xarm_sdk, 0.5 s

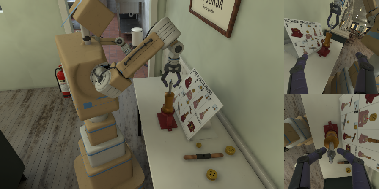R 414 -184 291, 0 0 -100, 87 -49 0, 27, tips 0 -22 146, 0 22 147. L 386 180 256, -2 -98 -18, -94 -4 33, 126, tips 0 75 146, 0 -74 147. Base. Camera -142 -889 886, 37 71 -60, 89 -46 0
right.set_servo_cartesian([414.5, -184.3, 291.0, 180.0, -0.3, 60.4])
right.set_gripper_position(184)
right.move_thumb(0.0, -22.1, 145.9)
right.move_index(0.0, 21.7, 146.7)
left.set_servo_cartesian([386.0, 180.3, 256.1, 118.3, -68.0, -27.5])
left.set_gripper_position(850)
left.move_thumb(0.0, 74.6, 146.0)
left.move_index(0.0, -74.1, 146.5)
base.move(0.0, 0.0, 0.0)

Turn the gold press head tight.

right.set_servo_cartesian([414.5, -184.4, 291.0, 179.9, -0.3, 60.4])
right.set_gripper_position(61)
right.move_thumb(0.0, -12.3, 145.9)
right.move_index(0.0, 12.4, 146.7)
left.set_servo_cartesian([386.0, 180.3, 256.1, 118.5, -68.1, -27.7])
